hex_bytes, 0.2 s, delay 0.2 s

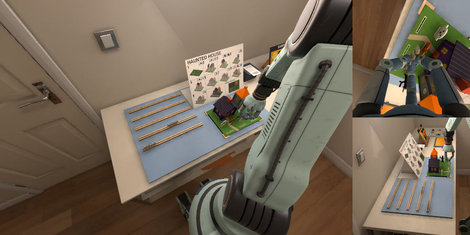R 369 589 419, 0 100 -3, -45 3 89, 1, tips 0 -9 147, 6 5 146, -6 5 146. Base. Camera 709, 0 82 57, 100 0 0

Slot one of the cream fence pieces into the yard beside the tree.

5F37E28BD8147E47FFFFE8008008008077ED7FE7F080780D800800800
